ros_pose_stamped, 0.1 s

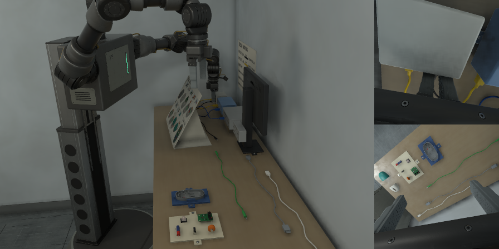R 567 -281 454, 0 0 -100, 0 100 0, 110. L 392 732 56, -2 -1 -100, 36 -93 0, 9. Base. Camera 865 -1415 755, -27 89 -37, 96 28 -4
right_pose: {position: {x: 0.5669, y: -0.2807, z: 0.4540}, orientation: {x: 0.000, y: -1.000, z: 0.000, w: 0.001}}
right_gripper: {position: 0.1100}
left_pose: {position: {x: 0.3916, y: 0.7321, z: 0.0561}, orientation: {x: 0.983, y: 0.182, z: -0.011, w: 0.003}}
left_gripper: {position: 0.0094}
base: {forward: 0.0000, left: 0.0000, turn_left: 0.000}

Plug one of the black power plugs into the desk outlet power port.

right_pose: {position: {x: 0.5668, y: -0.2807, z: 0.4541}, orientation: {x: 0.000, y: -1.000, z: 0.000, w: 0.000}}
left_pose: {position: {x: 0.3919, y: 0.7322, z: 0.0559}, orientation: {x: 0.983, y: 0.182, z: -0.011, w: 0.003}}
left_gripper: {position: 0.0204}
base: {forward: 0.0001, left: 0.0000, turn_left: 0.000}
